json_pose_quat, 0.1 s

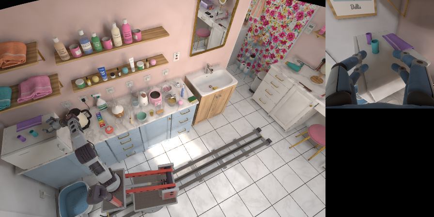R 730 -411 565, 94 -10 -34, -10 -99 0, 58, tips 19 -37 147, 18 37 146, -18 37 147, -18 -37 147. Base. Camera -92 452 1765, -10 -59 -80, -99 17 -1
{"arm": {"position": [0.730, -0.411, 0.565], "rotation": [0.030, 0.817, -0.041, 0.574], "gripper": 0.058, "thumb": [0.019, -0.037, 0.147], "index": [0.018, 0.037, 0.146], "middle": [-0.018, 0.037, 0.147], "ring": [-0.018, -0.037, 0.147]}, "base": [0.000, 0.000, 0.000]}

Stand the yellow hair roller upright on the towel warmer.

{"arm": {"position": [0.684, -0.417, 0.593], "rotation": [0.044, 0.857, -0.074, 0.508], "gripper": 0.059, "index": [0.018, 0.038, 0.147], "middle": [-0.018, 0.038, 0.147], "ring": [-0.018, -0.038, 0.147]}}
